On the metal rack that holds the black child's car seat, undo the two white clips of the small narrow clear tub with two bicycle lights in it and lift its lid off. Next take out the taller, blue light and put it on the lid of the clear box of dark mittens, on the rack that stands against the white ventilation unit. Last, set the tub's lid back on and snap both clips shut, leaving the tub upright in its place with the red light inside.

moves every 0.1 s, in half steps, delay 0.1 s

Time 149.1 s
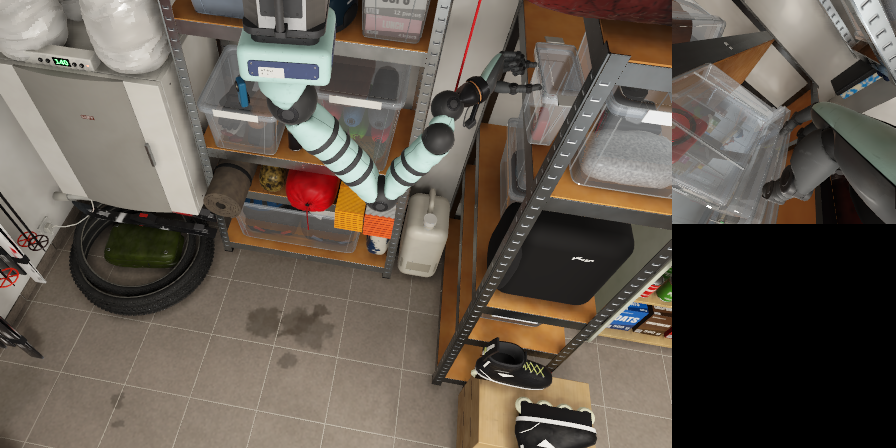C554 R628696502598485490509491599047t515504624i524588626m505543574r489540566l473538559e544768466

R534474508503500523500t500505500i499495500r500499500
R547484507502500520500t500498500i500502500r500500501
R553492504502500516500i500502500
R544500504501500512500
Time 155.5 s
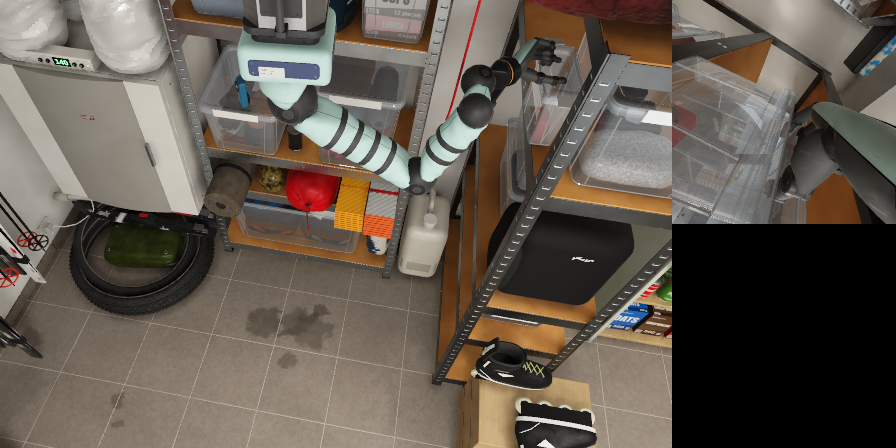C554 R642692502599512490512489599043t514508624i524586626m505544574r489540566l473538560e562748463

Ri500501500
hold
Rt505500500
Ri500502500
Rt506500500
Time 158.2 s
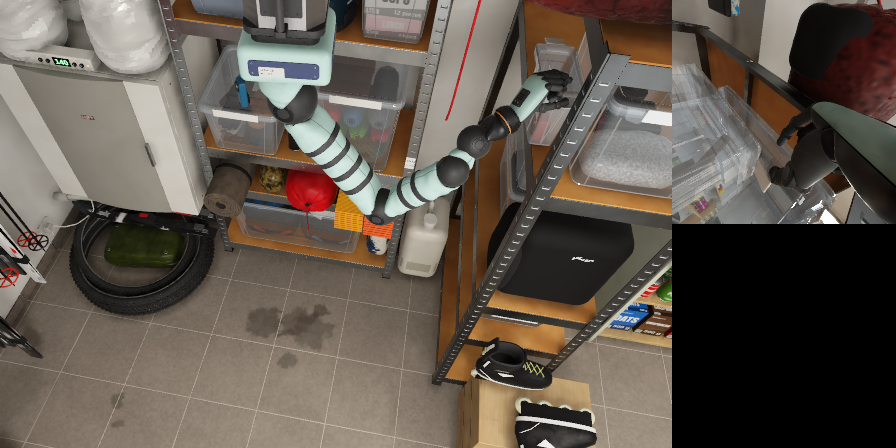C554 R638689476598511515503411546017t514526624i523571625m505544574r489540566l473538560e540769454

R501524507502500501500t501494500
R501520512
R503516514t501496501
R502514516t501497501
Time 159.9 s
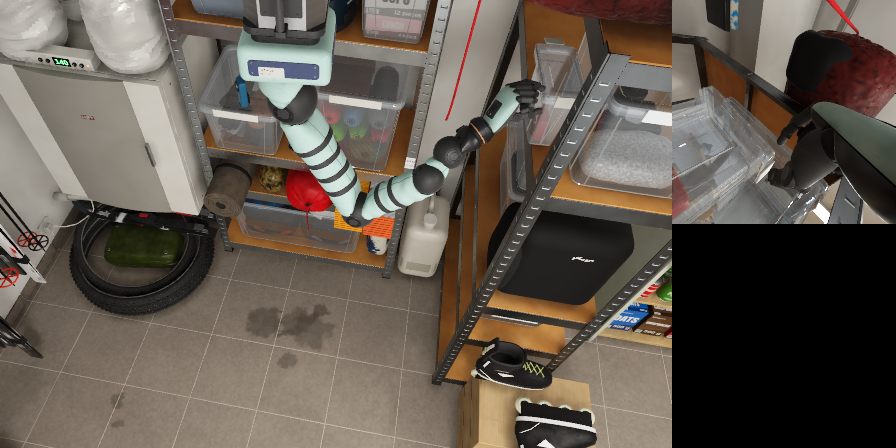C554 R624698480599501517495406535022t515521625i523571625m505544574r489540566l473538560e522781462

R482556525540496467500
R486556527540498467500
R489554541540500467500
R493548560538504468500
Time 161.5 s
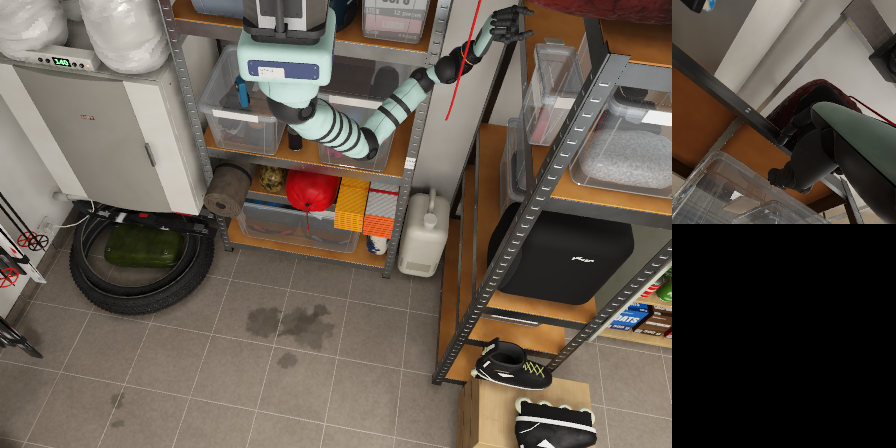C554 R631684538592472473473404507022t515521625i523571625m505544574r489540566l473538560e532767512

R545498498497502501500
R546502494
R542506494
R535510496
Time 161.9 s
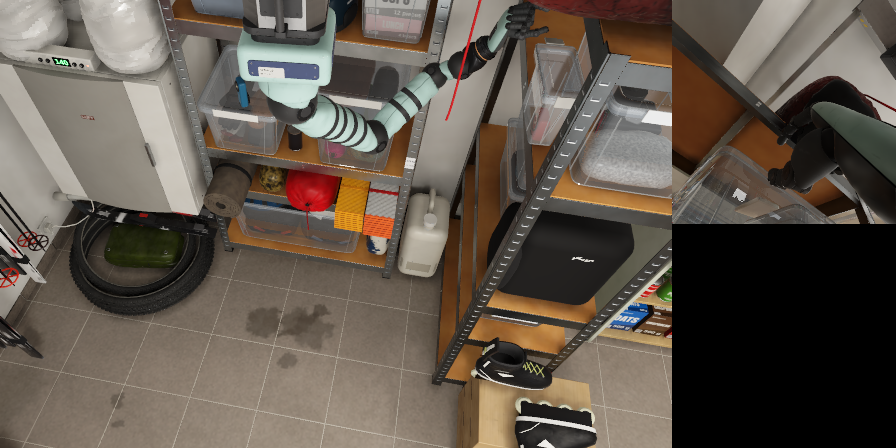C554 R639684537592472473473404508022t515521625i523571625m505544574r489540566l473538560e536764513

R519514497
R507518499
R502524501
R500524500
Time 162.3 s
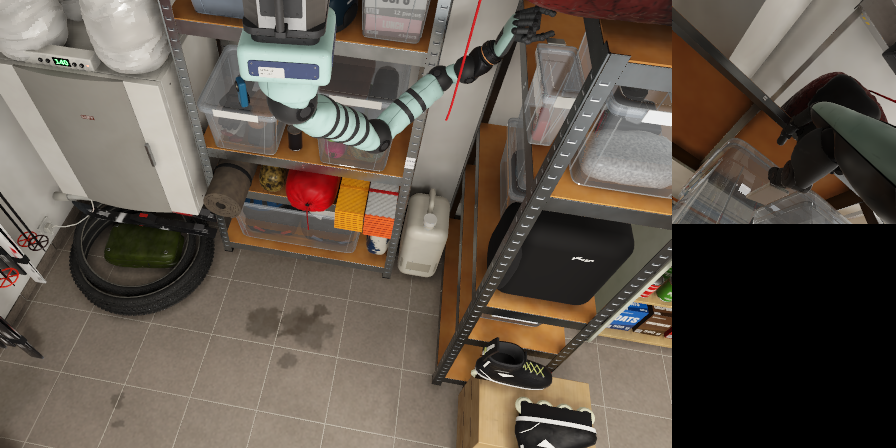C554 R643687537592472473473404508019t516523624i523571625m505544574r489540566l473538560e538762512

R499524497t499497500
R500522496t499496500
R499520493t499495500
R500516491t500499500
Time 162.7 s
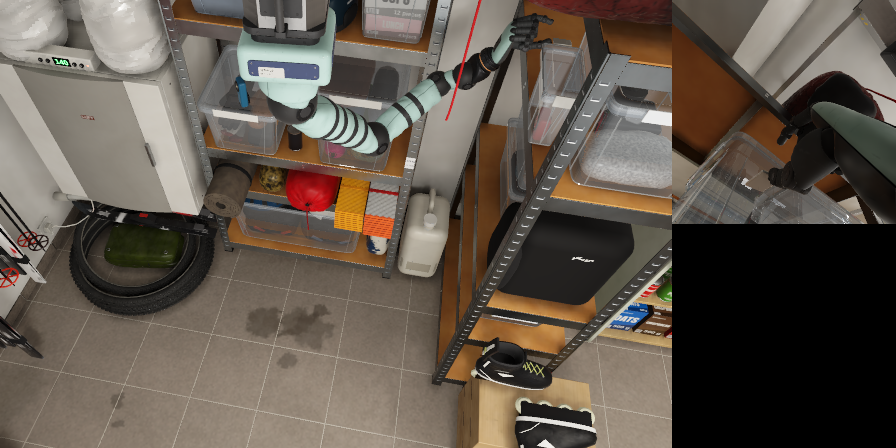C554 R643692536592472473473404508022t515521624i523571625m505544574r489540566l473538560e537764511

R499514487
R498512484t500501500
hold
R499502497
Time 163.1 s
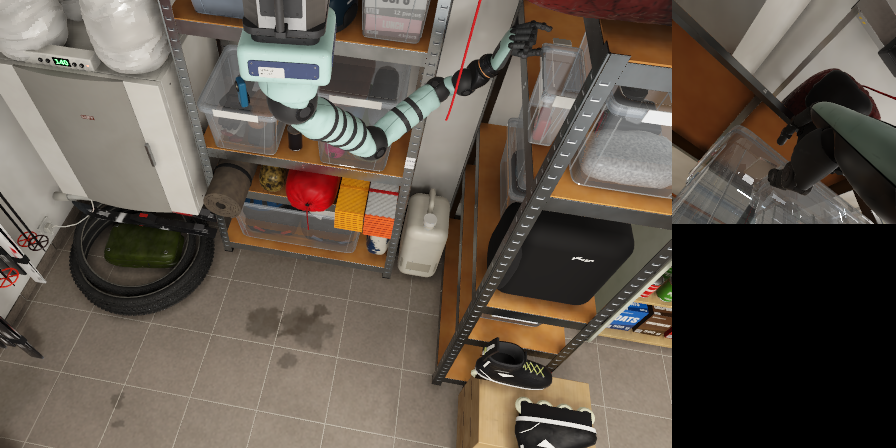C554 R642695534592472473473404508022t515521624i523571625m505544574r489540566l473538560e536766509

hold
hold
R490494509500500504500t500502500i500499500
R484486517501502512500t500504500i500497500l500500499
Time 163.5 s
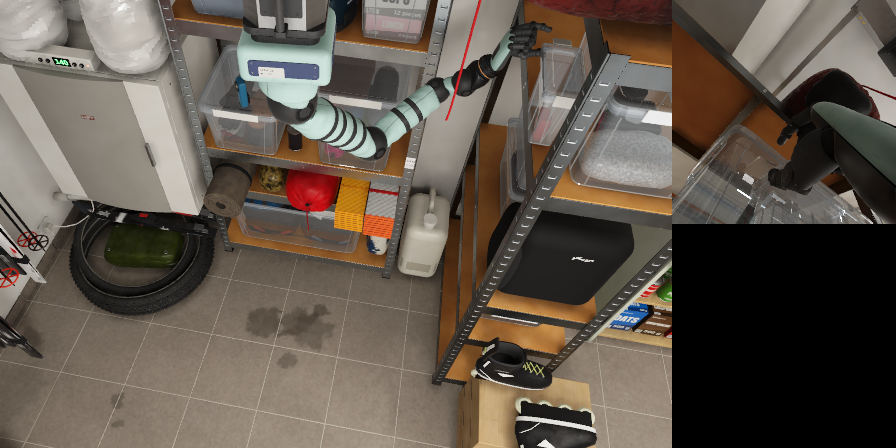C554 R642695534592473473474404508022t515521624i523571625m505544574r489540566l473538560e536766509

R491472520502506525500t501511498i499489498m500500498r500500498l500500498
R504458517503510538500t500502500i500498500m500499500r500499500l500499500
R514456513504508545500t500497501i500503501m500500501r500500501l500500501
R521462507505508548500m500500501r500500501
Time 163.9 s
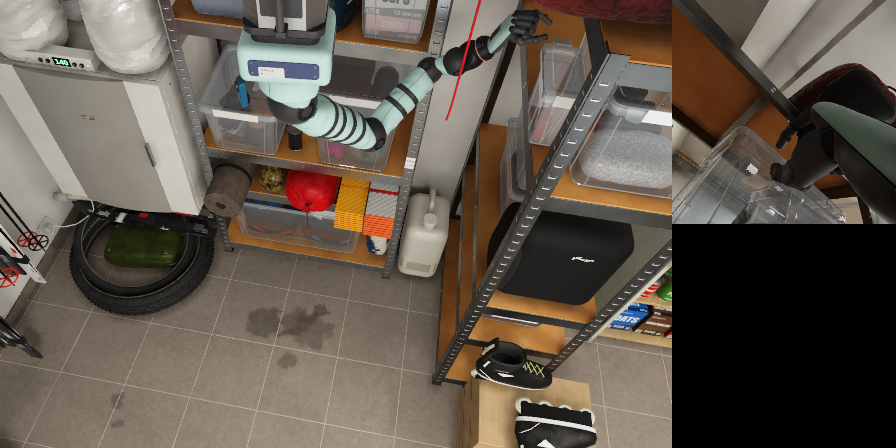C554 R642688538595498468500400507015t515526624i522567625m505543574r489540566l473537559e536761518

R526468500504506545500t500497500
R529474498505504539500
R535488494502502525500
R538500493501502512500
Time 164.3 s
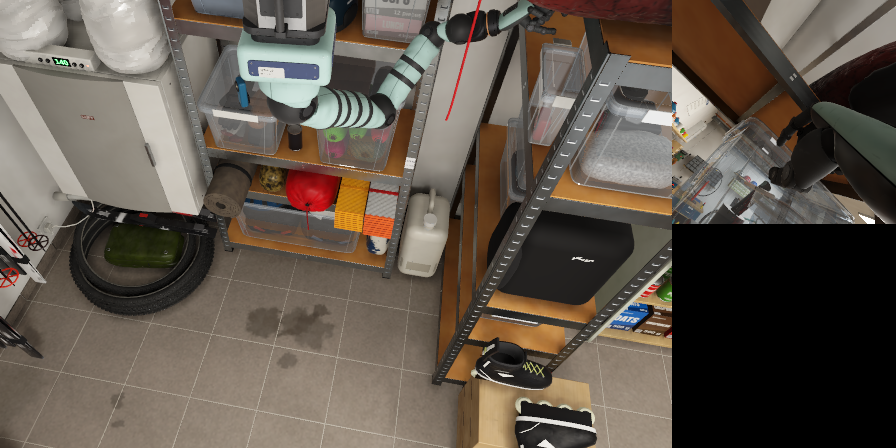C554 R647683537591523465526404504019t515523624i522569626m505544574r489540566l473538560e541750525

R533510490
R525510493500500500500
R514516497
R504518500
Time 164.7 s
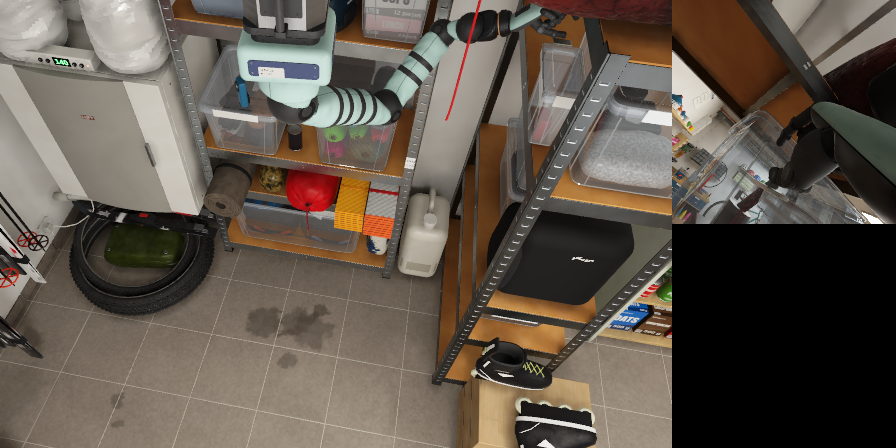C554 R654686536590526464529404503019t515523624i522569626m505544574r489540566l473538560e545746525

R500520500
R500522500
R501524498
R499522497t500496501
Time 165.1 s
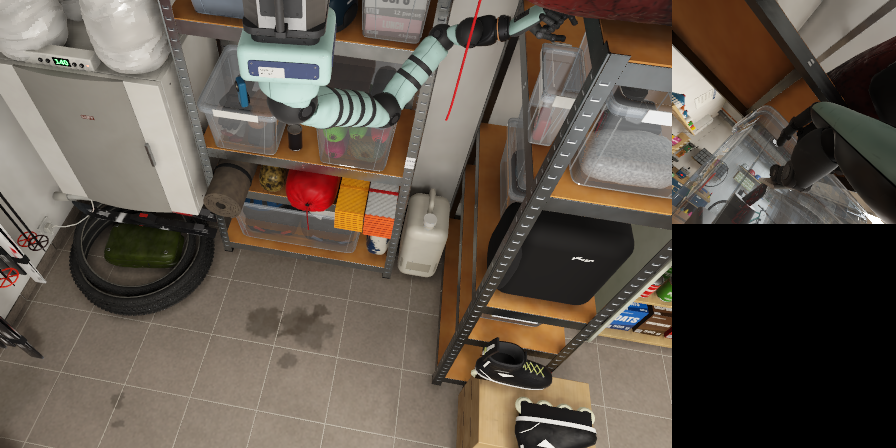C554 R654690536590526464529404503016t515525624i522569626m505544574r489540566l473538560e544748524

R499518493t500496501
R498516490
R499514488t499497500
R497512488t499498500
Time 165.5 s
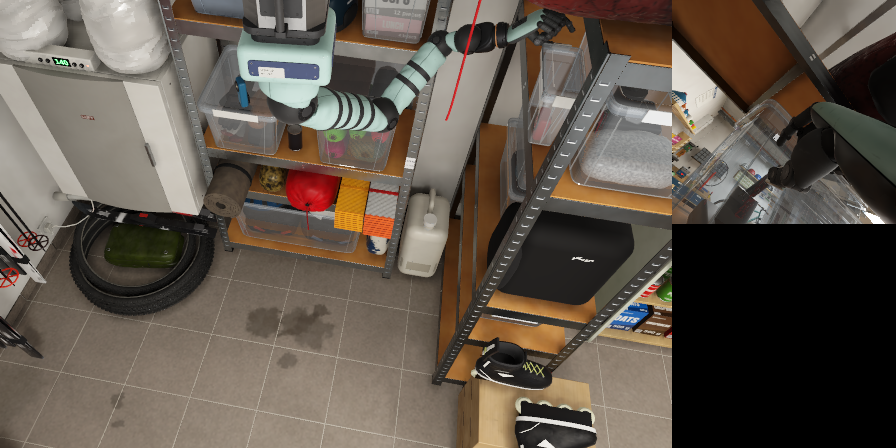C554 R654694534590526464529404503019t516522625i522569626m505544574r489540566l473538560e543751522

R498504490t499500500
Rt500502500
hold
Rt500502500
hold
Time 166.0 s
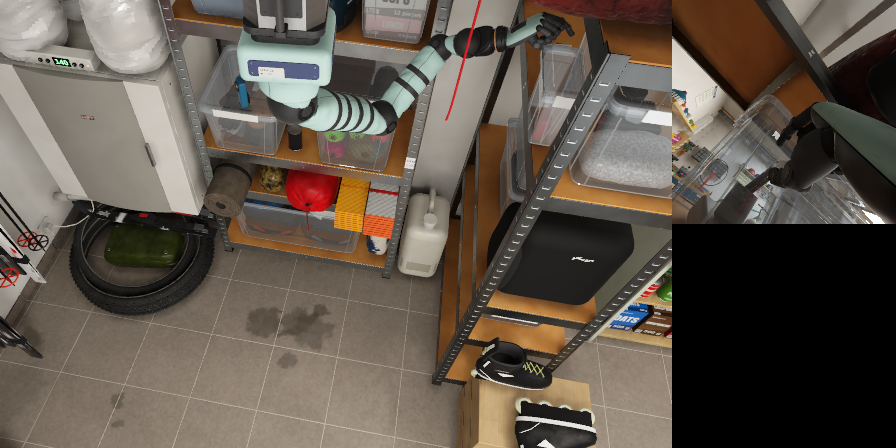C554 R653695533590526464529404503019t515523625i522569626m505544574r489540566l473538560e542753521

hold
R488500512t499498500i500503500
R472498525t499494500i500506500
R449500528t500491500i501509500
R428504525t500501500i500499500
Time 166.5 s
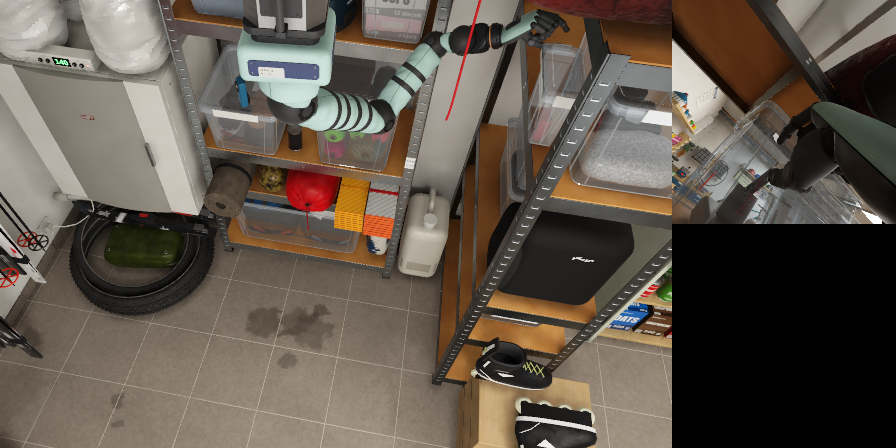C554 R649694536590526464529404503024t515520625i523574626m505544574r489540566l473538560e541753522

R419526519503496499500t500500499i500499500
R421550511505490498500t500497500i500502500
R430580500508486497500t500492500i501508500
R439600495511484496500t500490500i501510500
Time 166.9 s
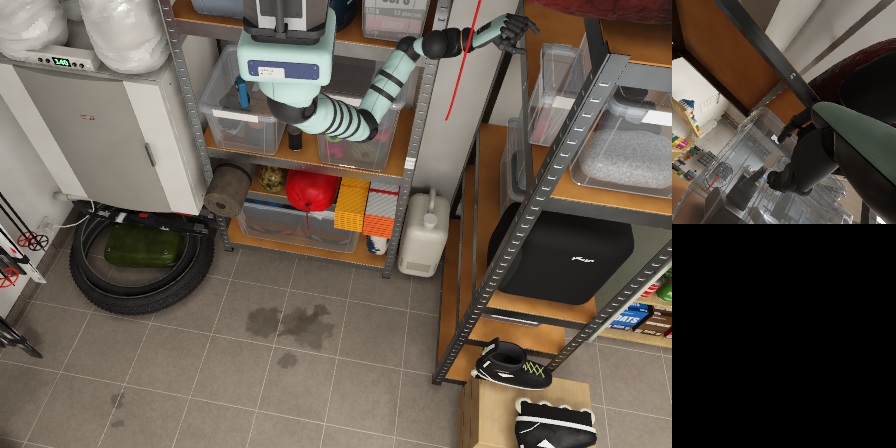C554 R630705540592526472527404502031t515515625i523578626m505544574r489540566l473538560e525767519

R441610490511482496500t500489500i501511500
R443610486508480497500t500489500i501511500
R445610480507480499500t500491500i501508500
R447608470506482501500
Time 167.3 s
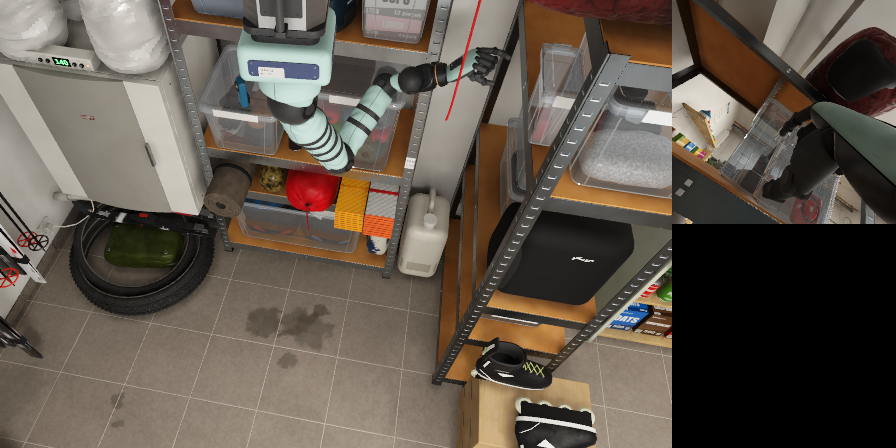C554 R619726538596525485525403499049t515503625i524591626m505544574r489540566l473538560e513779506

R450604459505482504500
R455600448504482506500
R463586449501484507500
R470566459499488506500
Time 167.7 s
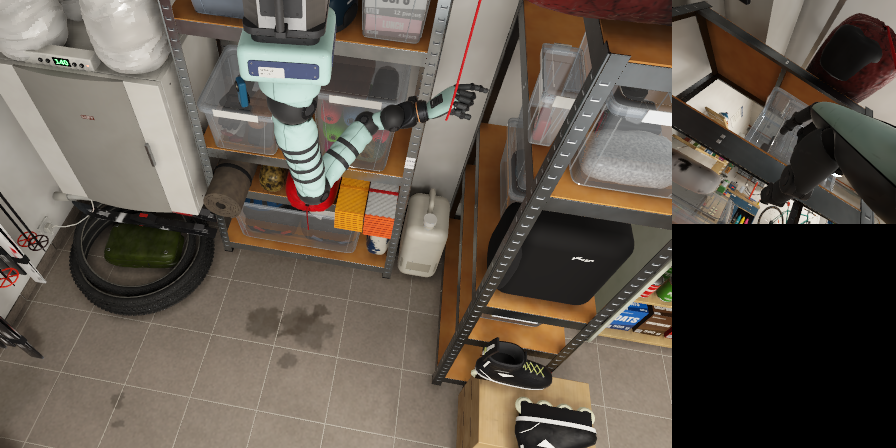C554 R609748529596529499529404500054t515499625i525593626m505544574r489540566l473538560e495788485

R484536478
hold
R502500501
hold
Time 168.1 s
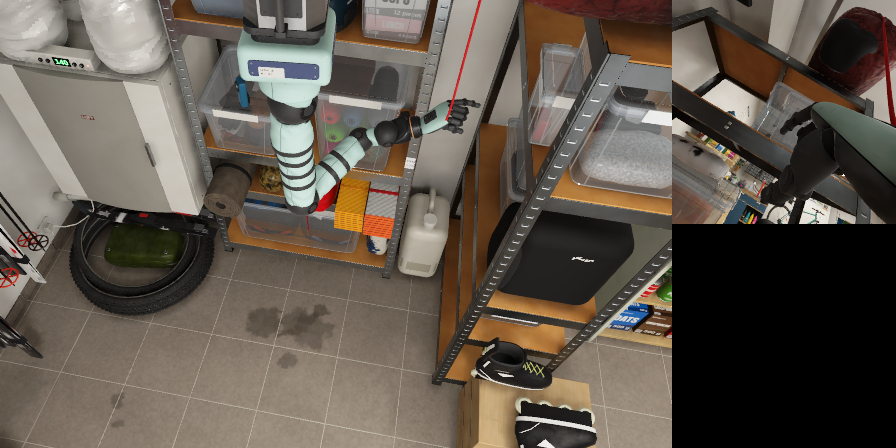C554 R606755525595531503531405501054t515499625i525593626m505544574r489540566l473538560e488790476

hold
hold
hold
hold
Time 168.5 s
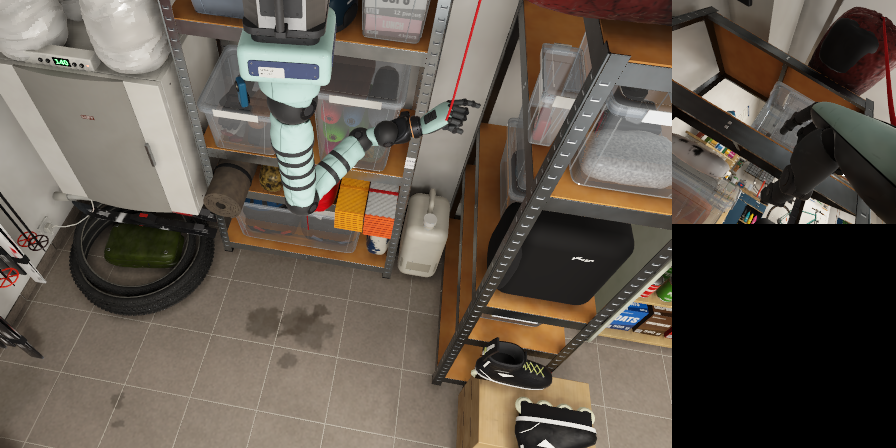C554 R606755525595531503531405501054t515499625i525593626m505544574r489540566l473538560e488790476

hold
hold
hold
hold
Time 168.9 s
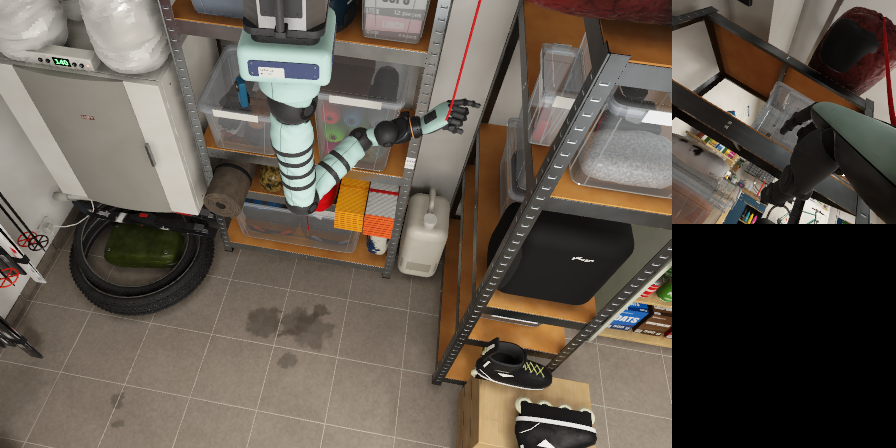C554 R606755525595531503531405501054t515499625i525593626m505544574r489540566l473538560e488790476

done
